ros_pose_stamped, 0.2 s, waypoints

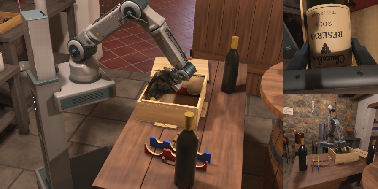R 355 -240 81, -13 73 -67, 53 -52 -67, 72. Base. Camera -449 -1513 913, 42 76 -50, 88 -48 0
pose: {position: {x: 0.3554, y: -0.2403, z: 0.0814}, orientation: {x: -0.870, y: -0.279, z: -0.056, w: 0.404}}
gripper: {position: 0.0722}
base: {forward: 0.0000, left: 0.0000, turn_left: 0.000}

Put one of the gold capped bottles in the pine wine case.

pose: {position: {x: 0.3534, y: -0.2403, z: 0.0722}, orientation: {x: -0.869, y: -0.278, z: -0.056, w: 0.406}}
gripper: {position: 0.0622}
